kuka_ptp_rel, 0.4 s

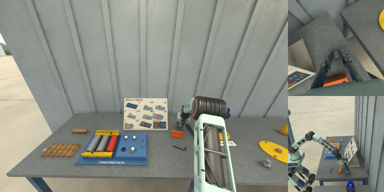R joints 19 50 3 78 -4 24 3, 728 -208 42, 46 -13 -88, -28 -96 -1, 31. Torso joints 301. Base. Camera 12 135 664, 91 0 -41, 0 -100 0

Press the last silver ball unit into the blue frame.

PTP_REL {A1 -0.42, A2 -4.98, A3 0.29, A4 1.10, A5 0.21, A6 3.87, A7 -0.02}
GRIP(0.0)
